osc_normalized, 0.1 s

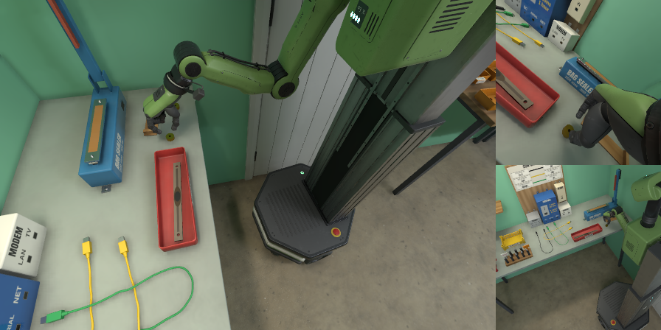R 548 -160 871, 0 -2 -100, 100 1 0, 15, tips 15 25 124, 15 68 125, 6 43 74, -10 40 66. Base. Camera 506 366 1419, -22 -50 -84, -94 35 4

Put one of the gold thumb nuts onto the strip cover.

[-0.009, -0.001, -0.026, 0.000, 0.000, 0.000, 0.55, 0.000, 0.000, 0.000, 0.000, 0.000, 0.000, 0.000, 0.000, 0.000, 0.000, 0.000, 0.000, 0.000, 0.000, 0.000]
